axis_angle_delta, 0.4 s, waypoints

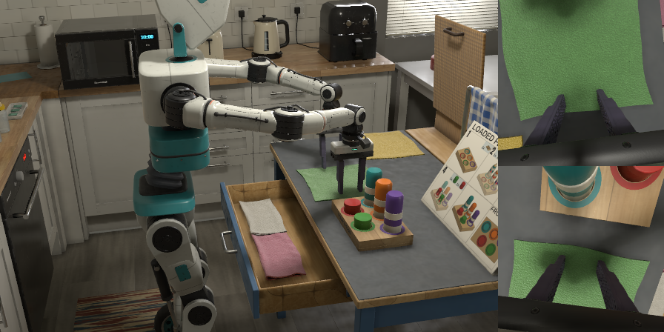R 583 -195 886, 1 0 -100, -100 -2 -1, 56. L 583 2 888, 0 -17 -98, -100 -2 0, 56. Base. Camera 3 -1851 1776, 13 90 -42, 99 -16 -3

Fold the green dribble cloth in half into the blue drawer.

right position: 0.0 0.0 -1.1; rotation: 0.67 -0.68 -0.30 0.1
left position: 0.0 0.0 -1.2; rotation: -0.67 0.48 0.56 0.1
base: 0.0 0.0 0.0
